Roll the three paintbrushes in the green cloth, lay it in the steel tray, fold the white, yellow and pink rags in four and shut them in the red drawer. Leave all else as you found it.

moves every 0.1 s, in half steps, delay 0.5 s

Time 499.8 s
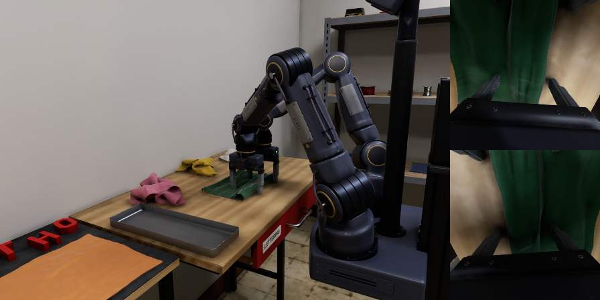C514 R531609552500600500416500554094e596506556 L514608525500600500585500447094e538506465

R505500496500500500495
L503500498500500500495
R502498499500500500495
L502498499500500500495
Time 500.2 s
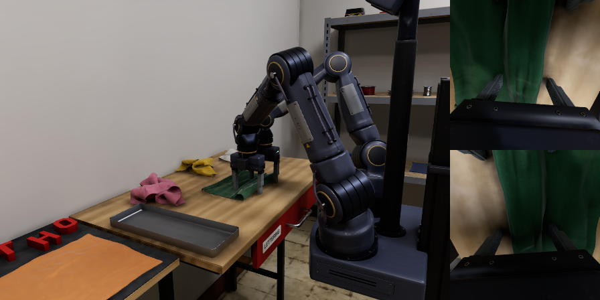C514 R532608551500600500416500554089e597506556 L515608525500600500585500447084e538506464

R502498499500500500495 L502498499
L502498499500500500495
R502498499500500500495
L502500499500500500495
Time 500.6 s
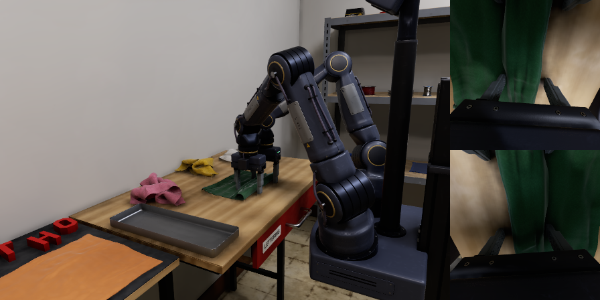C514 R533609551500600500416500554079e597506556 L516608524500600500585500447074e539506464

R502500499500500500495
L502500499500500500495
R502500499500500500495
L502498499500500500495
